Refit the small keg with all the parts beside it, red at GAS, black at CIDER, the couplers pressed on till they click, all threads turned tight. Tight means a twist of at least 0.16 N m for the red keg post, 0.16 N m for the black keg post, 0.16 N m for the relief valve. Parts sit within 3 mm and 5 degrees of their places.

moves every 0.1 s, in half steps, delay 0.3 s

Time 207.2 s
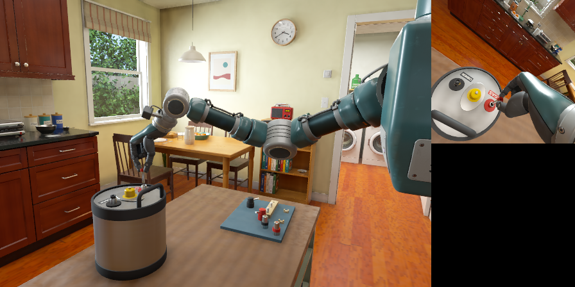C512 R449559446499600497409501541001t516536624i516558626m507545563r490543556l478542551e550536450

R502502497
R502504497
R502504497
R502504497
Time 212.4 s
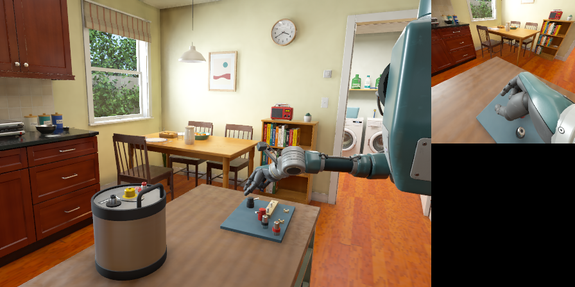C512 R534591487440580507505495600012t515528625i515566625m506544574r490541566l479539560e641552446

R565550531498508503500e527496472
R538544522e511502483
R514538511e496510491
R502522504e495508497
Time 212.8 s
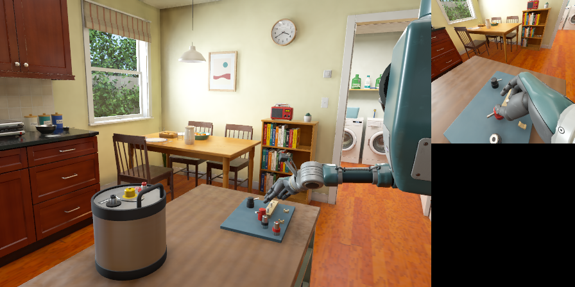C512 R553602497436575515522500598012t515528625i515566625m506544574r490541566l479539560e653552434

Re498502499
hold
hold
hold
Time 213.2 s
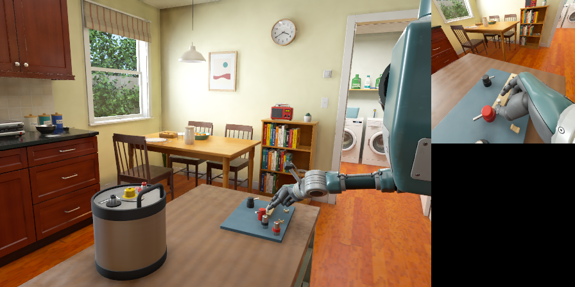C512 R557609500436575515523500597012t515528625i515566625m506544574r490541566l479539560e654553432

hold
hold
R498500499
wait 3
R493510503
R489520507t500503500i500497500
R491520506t500506500i500495500
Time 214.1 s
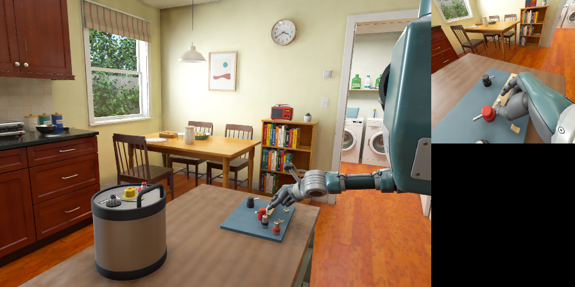C512 R556609500436575515523500597012t515528625i515566625m506544574r490541566l479539560e653554432

R495512504i500495500
R500506500t499505500i500495500
Rt499505500i500495500
Rt500505500i501495500
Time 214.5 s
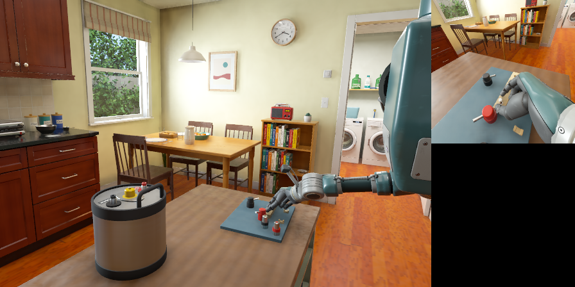C512 R555612501436575515523500597009t515530625i515564626m506544574r490541566l479539560e651556432

Rt500505500i501494500
Rt500502499i500497499
Rt501506497i501493497m500500499r500500499l500501499
Rt501510496i501491496m500500497r500500497l501500497
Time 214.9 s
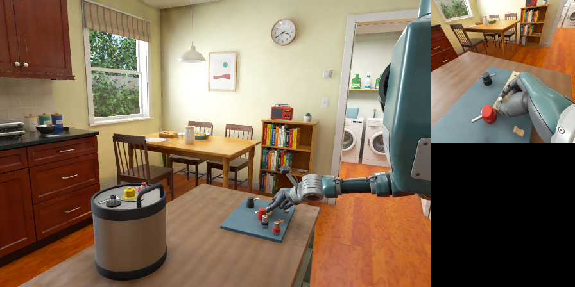C512 R555613502436575515523500597000t515536625i516558626m506544574r490541566l479539560e650556431

R498496499i501492497
R499480497m500500497r500500497l501501497
R496462495m500500497r500500497l501501497e513478517
R487440490503496499500m500500497e515466528
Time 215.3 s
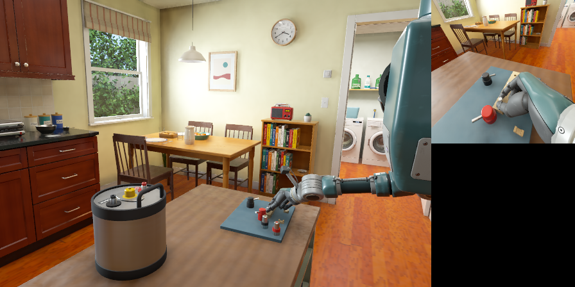C512 R555613502436575515523500597000t515536624i516556625m506544573r490541565l479539559e650556431

R474422481502492501500m500500497r500500497l500500498
R453414466500488500500
R435414453500484500500m500500497r500501497l500500498e488472546
R422422447500482500500e476478551
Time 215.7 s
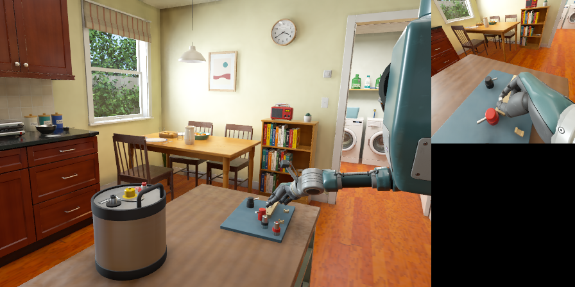C512 R554606501436575515522499598000t515536624i516556625m506544569r490541561l479540555e652552435

R417432444500480500500e462488549
R415436440500478500500m500500497r499501498l500501499e453494546
R413442439500476500500e445500543
R411446438500476500500e436506538
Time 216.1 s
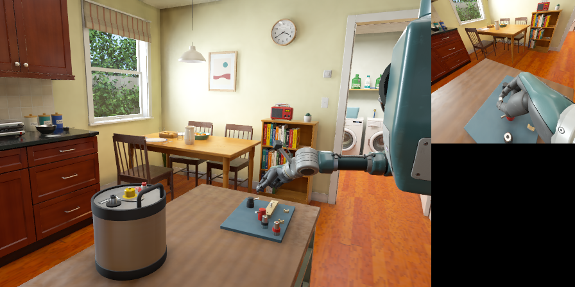C512 R541588492434575508512500599000t515536624i516556625m507544566r490541558l479540553e650547444

R411450438500476500500m500501499r500501499l500501499e428512533
R411454435500476500500e420516526
R409458434500474500500
R408458436500474500500
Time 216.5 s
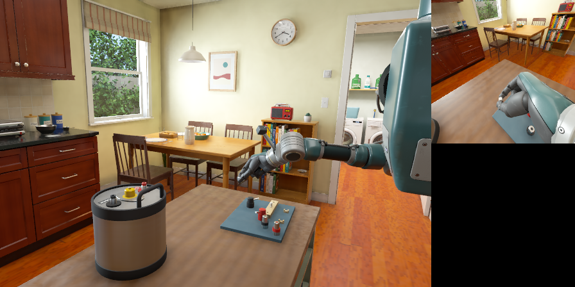C512 R522575479434575497495499600000t515536624i516556625m507544563r490542557l478541552e637548453

R406460435499474502500
R406464435499474502500
R407466433500476500500
R406470432500478500500
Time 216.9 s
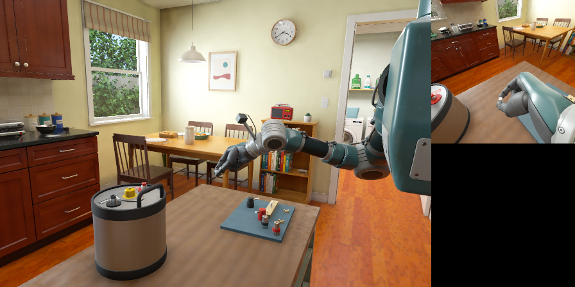C512 R502566465436576485476499597000t515536624i516556625m507545563r490543556l478542551e618553457

R404472431500478500500e397500488
R404476431500480500500e399494484
R404478431499482502500e402492476
R404484431499482502500
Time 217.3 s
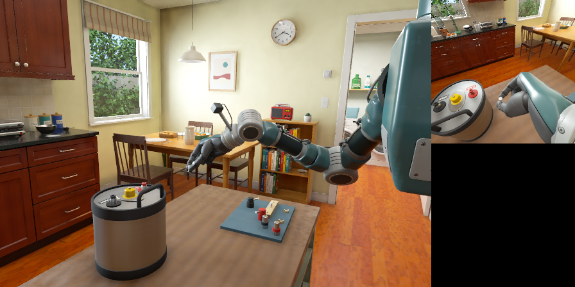C512 R481559450440576473459500591000t515536624i516556625m507545563r490543556l478542551e595556455

R404490431500484500500
R406502432500488500500
R413512436
R433524449499498502500
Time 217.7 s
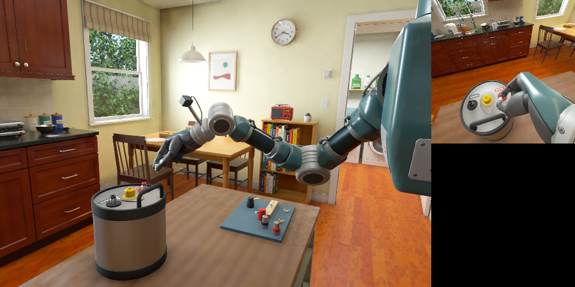C512 R459554435445576464446500584000t515536624i516556625m507545563r490543556l478542551e573555450

R456534465
R480540483e491506485
R494536494
R500520500
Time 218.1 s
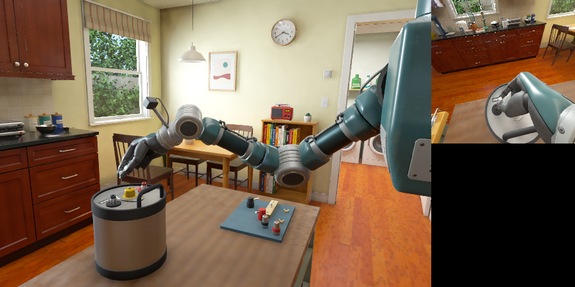C512 R440557422448576461440500580000t515536624i516556625m507545563r490543556l478542551e556553440

R502506497
hold
hold
hold
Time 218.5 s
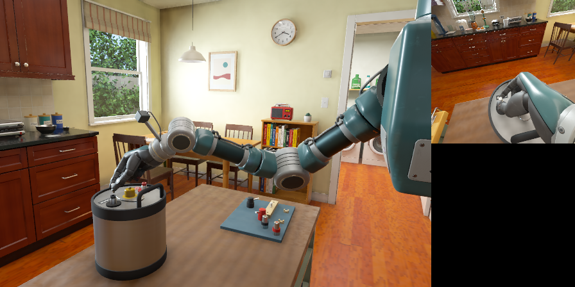C512 R437564420447575461441500580000t515536624i516556625m507545563r490543556l478542551e555554437

hold
hold
hold
hold
R502500497
Rt502509498
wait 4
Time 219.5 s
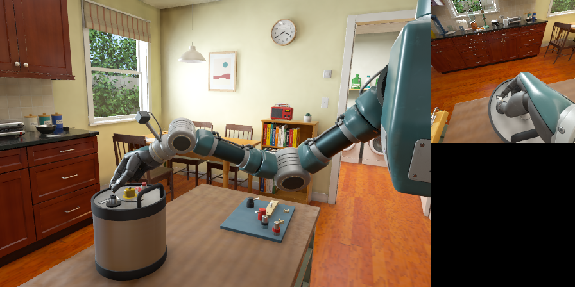C512 R438564420447575461441500581000t515536624i516556625m507545563r490543556l478542551e555554437

hold
R500502496
R500504496
R500504496
R501502498
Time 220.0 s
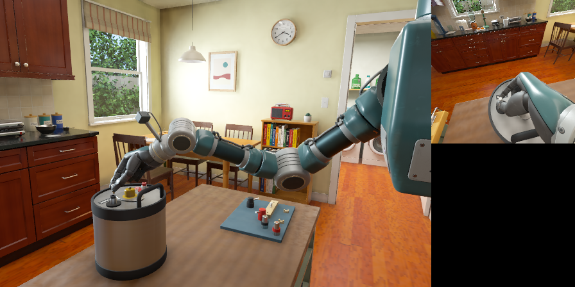C512 R438564420447575461441500581000t515536625i516556625m507545563r490543556l478542551e555554437

R501502498
R501504498
R502504497
R500504496
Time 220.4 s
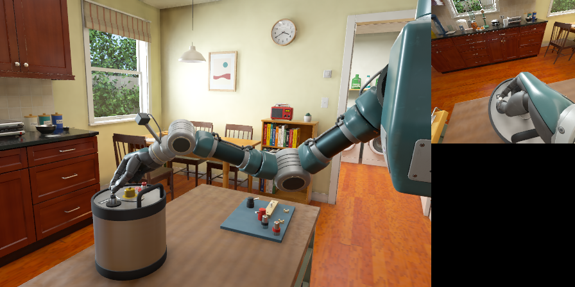C512 R437565420447575461441500581000t515536625i516556625m507545563r490543556l478542551e556555437

R500504496
hold
hold
hold
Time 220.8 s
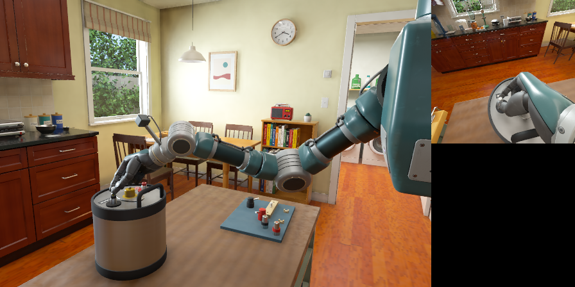C512 R437566419447575461441500581000t515536625i516556625m507545563r490543556l478542551e556555437

Rt501505499i501496499
R501498498500498500500t499500500i500499500
Rt500499500i500501500
Rt500498500i500501500
R502500497502498501500t501498500i500502500
R502496497t500497500i499503500
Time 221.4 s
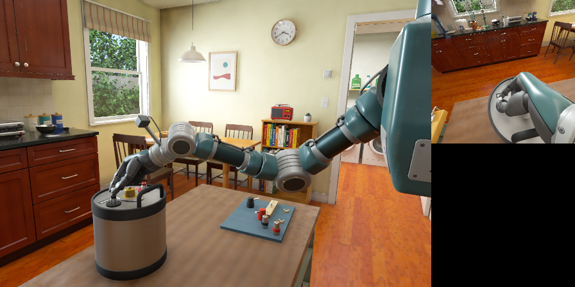C512 R437566419447575460440500580000t515536625i516557626m507545563r490543556l478542551e556555437

R507482500500500500500t500495500i499505500m500498503r500500503l500499503
R511464505500504500500m500499503r500499504
R525456513500506500500t500498500m500499507r500498507l501498506
R542456524500508500500m500501505
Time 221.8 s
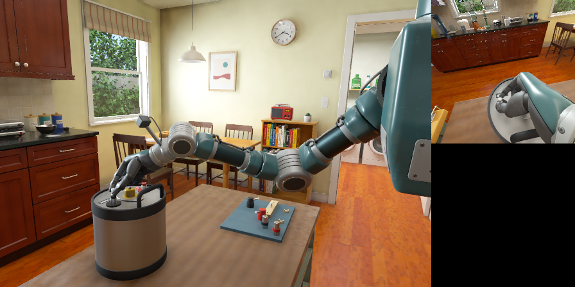C512 R438566420447575460439500580004t515533625i516559626m507545563r490543556l478542551e556555437

R567466544500512500500t500498500i500503500m500500503r500500503l500500503
R588482559500516500500m500500502r500500502l500500502e569506545
R600498567500518500500m499500502r500500502l500500502
R603508566500522500500
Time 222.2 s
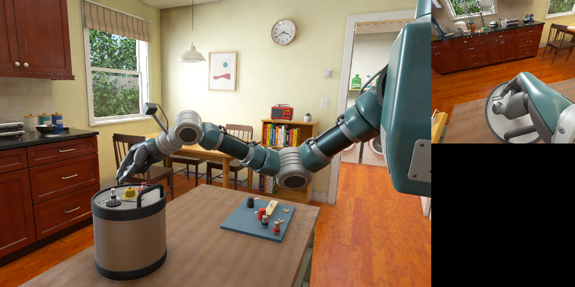C512 R443558423446575462443500582009t515530625i515563626m507544569r490541563l479539556e558554440

R601518565501524498500m500500502r500500502
R599522564501526498500m500500502e596510524
R598526566502528501500m500500502e598504521
R598530566502530501500m500500502e599502515
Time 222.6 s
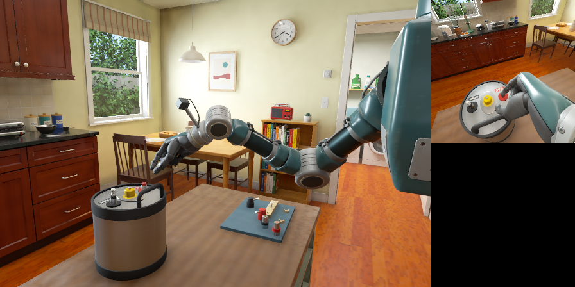C512 R463556438441575470455500589012t515528625i515566626m506544571r490541565l478539559e576557449

R597532563500530500500e596498508
R596532562500532500500e595494503
R595534564500532500500e593490499
R593538563500532500500e589488497
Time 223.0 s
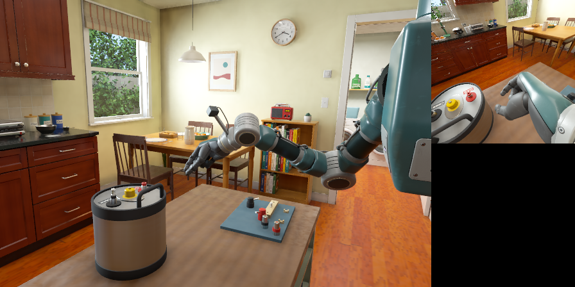C512 R484562453436575484475499597012t515528625i515566626m506544573r490541566l478540559e597559453

R593540563500530500500e585484492
R593540563500530500500e582482490
R591540562502530501500e577480486
R591544562503530499500e570480482
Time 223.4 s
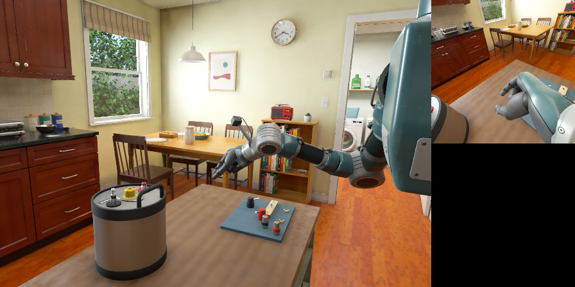C512 R505570468433574499498500600012t515528625i515566626m506544574r490541566l478540559e618557453

R591546562501528498500e565480479
R590548563500526500500e560480479
R587550564500524500500e554484477
R587554564500522500500e548486476
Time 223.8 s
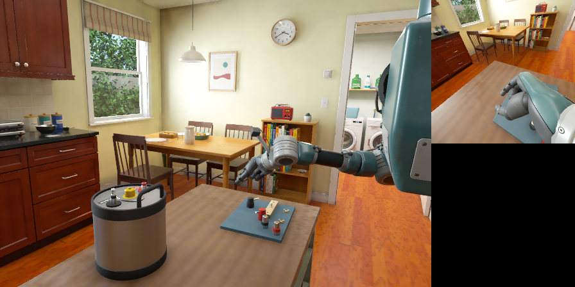C512 R526579483434574514520499598012t515528625i515566626m506544574r490541566l478540559e635553450

R586558563500518500500e541488476
R581560560500514500500e533492478
R565558550e522496483
R548554540e512500489
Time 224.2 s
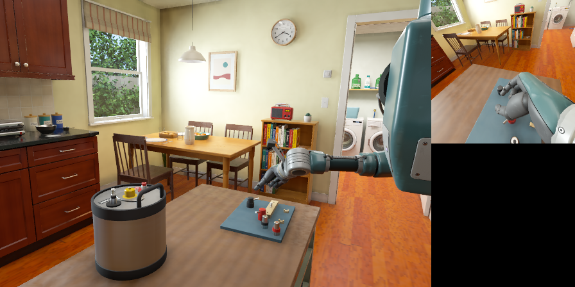C512 R545590498438574525537500593012t515528625i515566626m506544574r490541566l478540559e646549445

R526548526e498510492
R509540512e490516494
R501522503e490512496
R498506499e496504500
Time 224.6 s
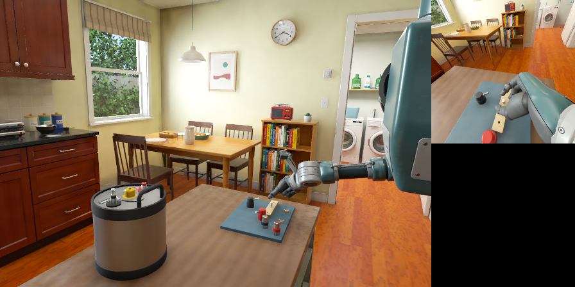C512 R560603510439574529543500590012t515528625i515566626m506544574r490541566l478540559e652548441

Re497500501
hold
hold
hold
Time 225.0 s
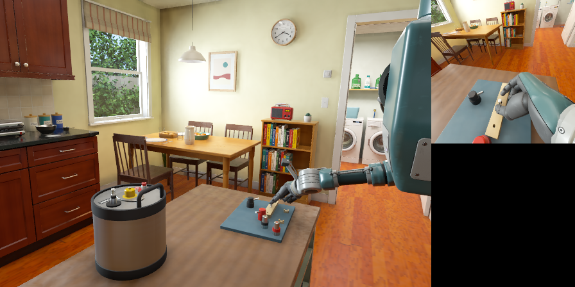C512 R561609512439574529543500590012t515528625i515566626m506544574r490541566l478540559e650550440

hold
hold
hold
R498498499
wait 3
R498508503
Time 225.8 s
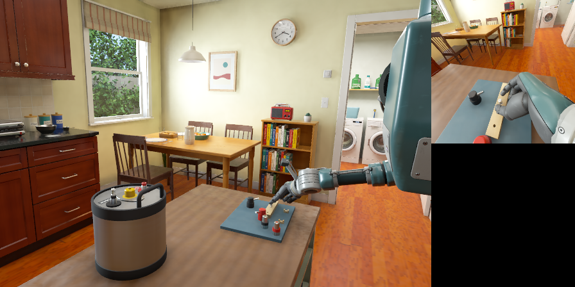C512 R561609512439574529543500590012t515528625i515566626m506544574r490541566l478540559e650550440

R496518510t500505500i500496500
R497520508t500507500i500494500
R499514502501502498500i500494500
Rt500506500i501494500
Rt500506500i501494500
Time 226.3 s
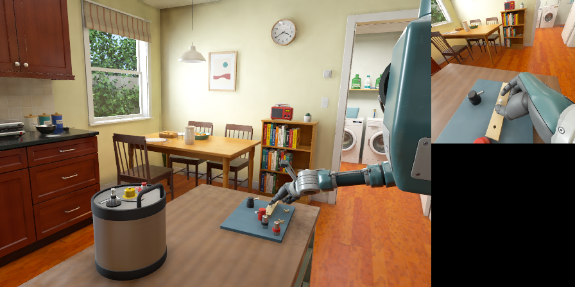C512 R560611514439574529543500590011t515528625i515566626m506544574r490541566l478540559e649551440

Rt500506500i501494500
Rt500503499i500497499
Rt501507497i501493497m500500499r500500499l501500499
Rt501510496i501490496m500500497r500500497l501500497
